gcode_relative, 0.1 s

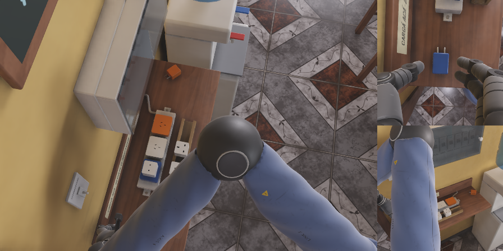R 696 31 960, 15 -31 -94, -89 -45 1, 62, tips 0 -43 177, 15 41 178, -15 41 178. Base. Camera 463 4 2210, 23 -27 -93, -78 -63 -1

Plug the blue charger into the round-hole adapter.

G91 G1 X-0.1 Y-1.5 Z-9.7 A0.0 B0.0 C0.0 S56.8
M100 (thumb) 0.0 4.0 -0.1
M100 (index) 0.0 -4.3 0.0
M100 (middle) 0.0 -3.8 0.0
